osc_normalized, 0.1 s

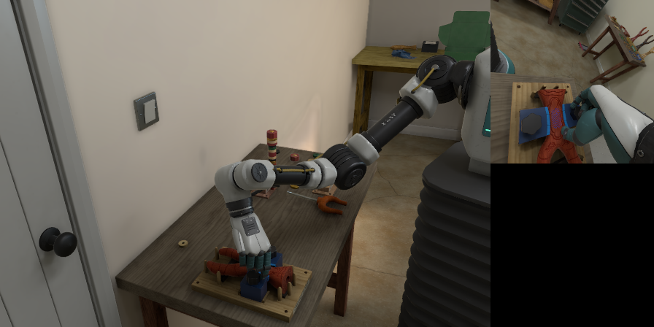R 547 -348 85, -4 -11 -99, 34 93 -12, 26, tips 15 19 124, 16 77 126, 6 44 74, -10 40 66, -22 39 59. Base. Camera 1110 207 755, -63 -64 -44, -70 71 -4

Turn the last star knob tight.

[0.033, 0.027, -0.006, 0.056, -0.016, 0.000, 0.47, 0.000, 0.000, 0.000, -0.005, -0.006, 0.002, 0.000, 0.000, 0.000, 0.000, 0.000, 0.000, 0.000, 0.000, 0.000, 0.000, 0.000, 0.000]
